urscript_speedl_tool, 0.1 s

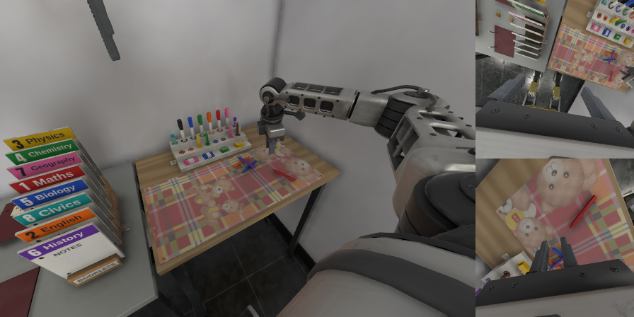R 117 376 508, 9 99 11, 18 9 -98, 24. L -219 39 241, 0 100 0, 81 0 58, 110. Base. Head -36 40. Camera 459, 0 64 77, 100 0 0

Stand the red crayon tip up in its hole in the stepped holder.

speedl(in_tool([0.052, 0.075, 0.034, -0.52, 0.40, 1.22]), a=5) # right
rq_move(200) # right
speedl(in_tool([0.000, 0.000, 0.000, 0.00, 0.00, 0.00]), a=5) # left
rq_move(0) # left
set_base([0.000, 0.000, 0.00])
set_head([0.00, 0.00])
